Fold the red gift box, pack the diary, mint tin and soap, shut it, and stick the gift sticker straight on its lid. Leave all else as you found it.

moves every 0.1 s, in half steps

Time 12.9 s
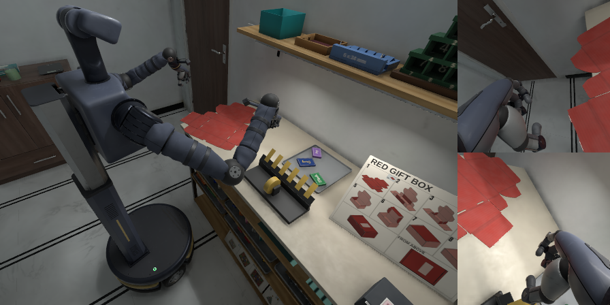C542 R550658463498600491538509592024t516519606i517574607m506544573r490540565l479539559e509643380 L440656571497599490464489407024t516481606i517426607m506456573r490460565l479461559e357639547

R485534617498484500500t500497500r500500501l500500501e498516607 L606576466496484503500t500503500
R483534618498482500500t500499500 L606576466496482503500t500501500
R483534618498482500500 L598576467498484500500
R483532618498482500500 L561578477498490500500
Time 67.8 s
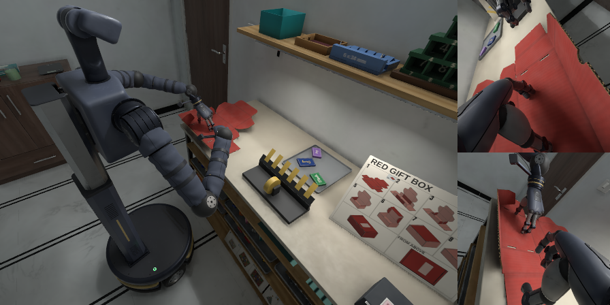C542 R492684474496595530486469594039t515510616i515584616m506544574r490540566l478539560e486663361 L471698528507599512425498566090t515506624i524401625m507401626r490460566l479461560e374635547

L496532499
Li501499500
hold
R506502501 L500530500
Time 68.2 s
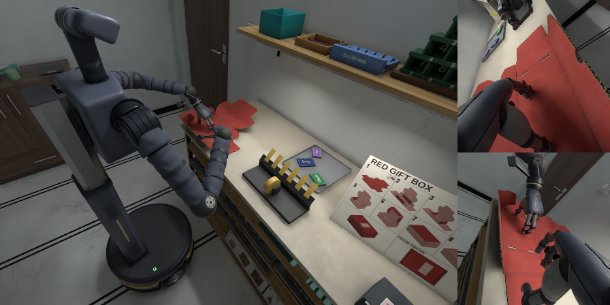C542 R492683473496595531486469594039t515510616i515584616m506544574r490540566l478539560e486664361 L471699528510599510425501566090t515506624i523402625m507401625r490460566l479461560e373637546

hold
Rt501498502i501504503m500500504 Li501498501
Rt502491506i503511507m499505522
R505504503t501485508i504517508m498528544 L498530500i502497500
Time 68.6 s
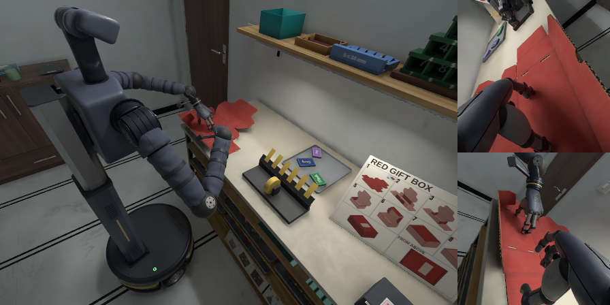C542 R492683473496595531486469594045t516506618i516589620m506543582r490540566l478539560e486663360 L471699528511599510425501567089t515506624i523402627m507401626r490460566l479461560e373637546

Rt498483505i507516504m499551543 Li502496499
Rt499488501i506509501m500552526 Li502496498
Rt501495500m502536507 Li502495498m499499500
Rt500497499m502517500 Li502495497
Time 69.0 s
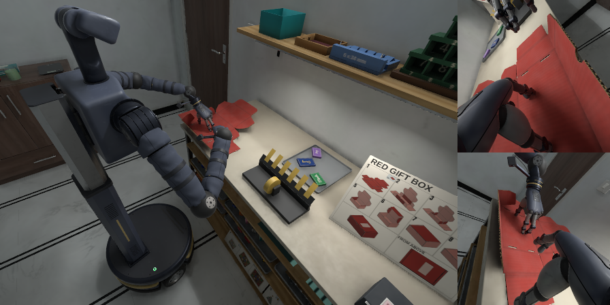C542 R492683473496595531486469594096t515489623i523606624m505599626r490540566l478539560e486663360 L471699528510599510425501566089t515506624i523403627m507401625r490460566l479461560e373637546

Rt500498500 Li502494496
Li503493495
Rm500501500 Lt500495501i501496499m500502500
L498528498t500489501i500503502m500505500r500500497l500500498
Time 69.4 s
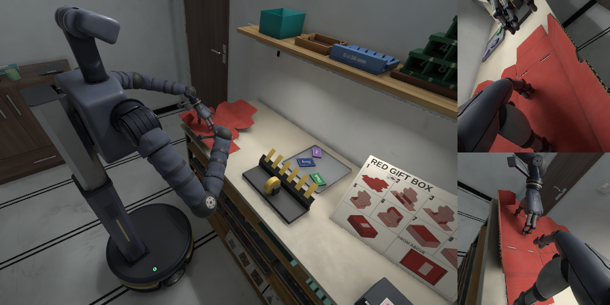C542 R492683473496595531486469594096t515487623i523605624m507606625r490540566l478539560e486663360 L471699528510599510425501566092t515507624i524399624m506401625r490460566l479461560e374637546

Lt500488502i499506503l501500497
Lt500493501i500505501m500503501r500500497
Rt500513501i500492501m500491500 Lt501497501i500503501m501501501r500500497l501499497
Rt500517501i500488501m500487500 Lt501499500
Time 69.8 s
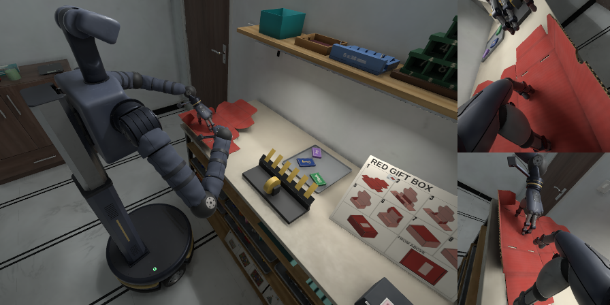C542 R492683473496595531486469594096t515488623i523605625m506606625r490540566l478539560e486663360 L471699528510599511425500567087t514502625i523398625m506403625r490460563l479461557e374637546

Rt500515501i500487500m500488500 Lt501500500i501501500m501499500r500499498l500499499
Rt499513500i500489500m500488500 Lr500499500
Rt500514500i500489500m500488500 Lt501501500r500500501l500500501
Rt500513500i500488500m500488500 Lm500498500r500500502l500500502
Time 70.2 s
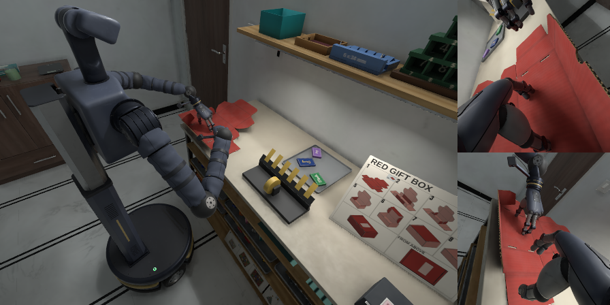C542 R492683473496595531486469594061t515510624i523586626m506587625r490540566l478539560e486663360 L471699528510599511425500566087t514503625i523398625m506403625r490459561l479460555e374637546

Rt500511500i500489500m500488500 Lr500500502
Rt500502500i500490500m500489500 Lt501502500
Rt500502500i500495500m500495500 Lr500500502l500501501
Rt500498500i500499500m500501500
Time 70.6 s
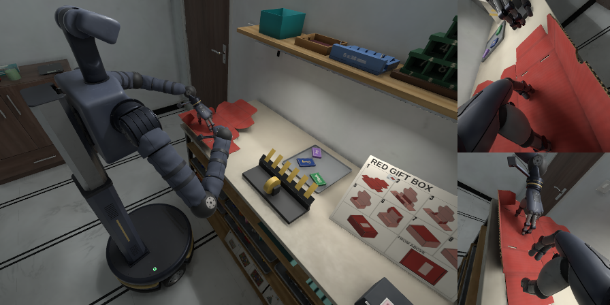C542 R492683473496595531486469594040t515519624i523574626m506574625r490540566l478539560e486663360 L471699528510599511425500567088t514504625i523398625m506403625r490459563l479460557e374637546

Rt500509498i500496499m500497499r500500499l501500499
Rt500502500i500498500m500498500r501500500l501500500 Ll500500501
Rt500508499i500495499m500496499r500500499l500500499
Rt501516497i499491499m500492498r500500497l500500498
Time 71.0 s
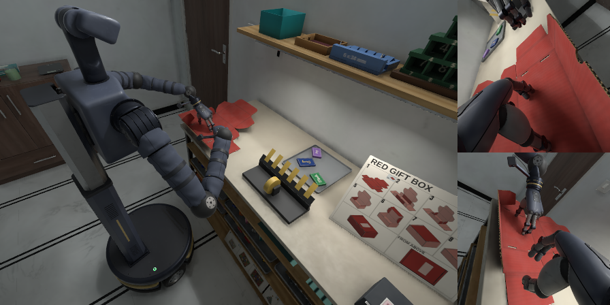C542 R492683473496595531486469594034t515523624i523572625m506572625r491540566l479539560e486663360 L471699528510599511425500566088t514504625i523398625m506403625r490459564l478461558e374637546

Rt500498500i500501500m500500501r499500500l500501500
Rt500493501i501504501r500500501l500500501
R484512500504506501500r500500502 Li501501501
R451528497514514502500e433532470
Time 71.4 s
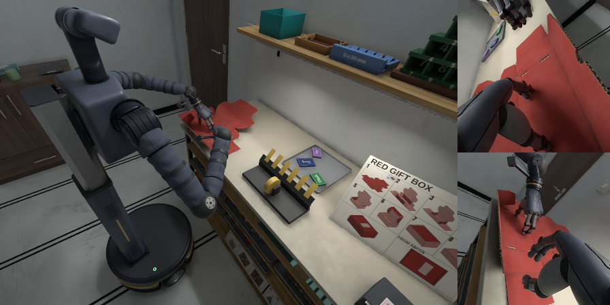C542 R492683473496595531487469594032t515524624i524571625m506571625r490540565l478539559e484664360 L471699528510599511425500566088t514504625i523398625m506403625r490459565l478461559e374637546

R434536502518522501500e401550470
R439534513516526502500e390558492 Lt501498500i500502500m500500501
R460520532508522501500 Lt501493501i500504501m500503501r500500498l501499498
R485500551502512500500 Lt501491501i500506501r500500497
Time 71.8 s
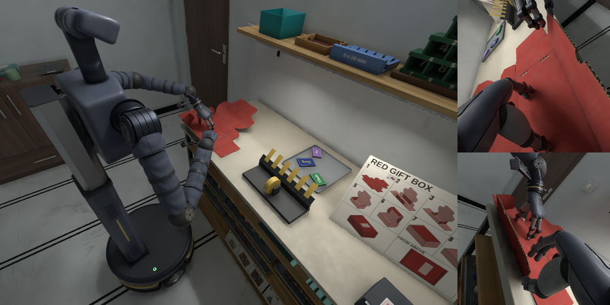C542 R479690474501591542502458591035t515522624i524572626m506572626r490540566l478539560e464675358 L471699528510599511425500566088t514504625i523398625m506403625r490459564l478461559e374637546

R505484562494492499500 Lt501493501i501505501l501499497
R516480564486466500500 Lt501496501i501504501m501501501r499500497
R515478562482452499500 Lt501498501i501503501r499500497l500500498
R501478564484450498500 Lt501500500i501502501m501499500r500499498
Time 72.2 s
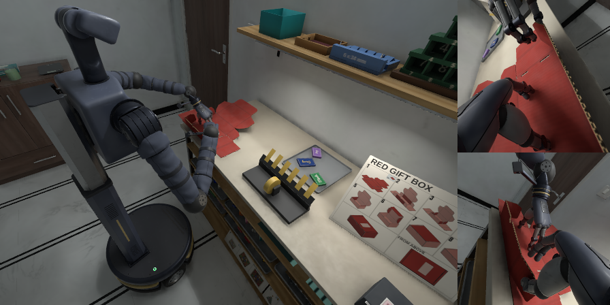C542 R479686488496594534486465593038t516519624i524572626m506572626r490540566l478539560e478674375 L472699528510599511425500566086t514502625i523399625m506403625r490459560l479460555e374637546

R481482561490454499500t499503500 Lr500499500
R462490554500462502500t499504500e516496570 Lt501499500m500499500r500500501l500500501
R447502538507470505500t500506500 Lt501498500i500502500
R439514523509476505500
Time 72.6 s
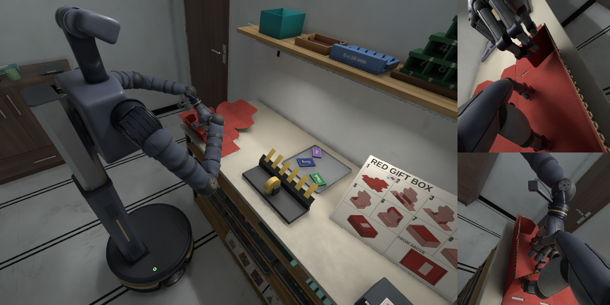C542 R471684498486594530460467585039t514518625i524572626m506572626r490540566l478539560e485672390 L471699528510599511425500567086t514502625i523398626m506403625r490459561l478460555e374636546

R441526511507482503500t501506500 Lt501499500
R448534504502490502500 Lt501500500
R464532499t502503499 Lt501501500i501502500r500500501
R484518500 Li501502501m501499501l501501501
